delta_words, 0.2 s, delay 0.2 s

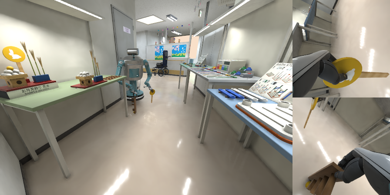R -214 701 1797, -9 100 0, 95 9 -30, 6, tips 15 33 124, 22 53 125, 5 55 125. L 113 689 2056, 41 88 24, -46 -2 89, 3, tips 14 -35 124, 19 -53 126, 3 -54 125. Base. Camera 1036, -1 37 93, 100 1 0

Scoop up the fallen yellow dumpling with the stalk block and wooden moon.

R left 22 up 1 away 6 tipaway 0 close 6t507531486i497478488m499494497 L up 1 close 3t502477491i500517492m501508496 B500500500
